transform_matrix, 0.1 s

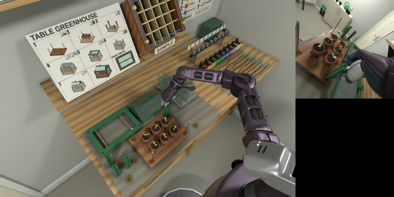R 519 -196 139, -1 0 -100, -1 100 0, 17, tips 13 24 104, 20 53 105, 5 53 105, -9 36 47, -18 35 43. Base. Camera 173 251 926, 46 -40 -80, -64 -77 2
matrix: -1.000 -0.007 -0.006 0.519 -0.007 1.000 0.001 -0.196 0.006 0.001 -1.000 0.139; gripper: 0.017; thumb: 0.013 0.024 0.104; index: 0.020 0.053 0.105; middle: 0.005 0.053 0.105; ring: -0.009 0.036 0.047; little: -0.018 0.035 0.043
base: 0.000 0.000 0.000

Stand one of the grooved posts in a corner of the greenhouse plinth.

matrix: -1.000 -0.002 -0.006 0.519 -0.002 1.000 0.002 -0.195 0.006 0.002 -1.000 0.135; gripper: 0.002; thumb: 0.014 0.038 0.100; index: 0.019 0.046 0.103; middle: 0.005 0.046 0.102; ring: -0.009 0.035 0.047
